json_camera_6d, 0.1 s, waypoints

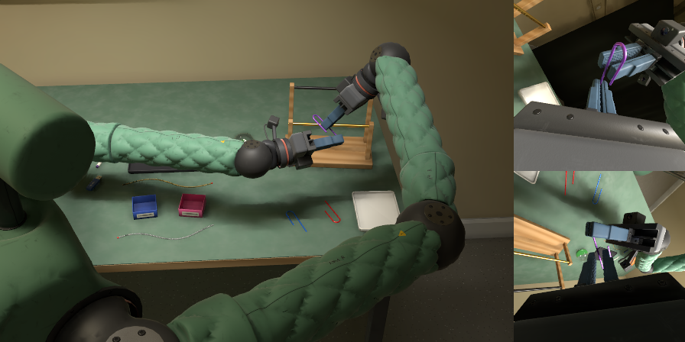R 169 -114 1659, -58 59 56, -49 31 -82, 13. L 189 -72 1658, 95 -22 22, 16 -28 -95, 1. Camera 2025, 0 -77 -64
{"right": {"position": [0.169, -0.114, 1.659], "rotation": [0.655, 0.748, -0.109, -0.486, 0.307, -0.818], "gripper": 0.013}, "left": {"position": [0.189, -0.072, 1.658], "rotation": [-0.266, -0.936, 0.230, 0.155, -0.277, -0.948], "gripper": 0.001}}

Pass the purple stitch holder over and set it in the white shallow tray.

{"right": {"position": [0.169, -0.114, 1.659], "rotation": [0.664, 0.740, -0.107, -0.481, 0.313, -0.819], "gripper": 0.000}, "left": {"position": [0.189, -0.072, 1.659], "rotation": [-0.266, -0.936, 0.230, 0.156, -0.277, -0.948], "gripper": 0.000}}
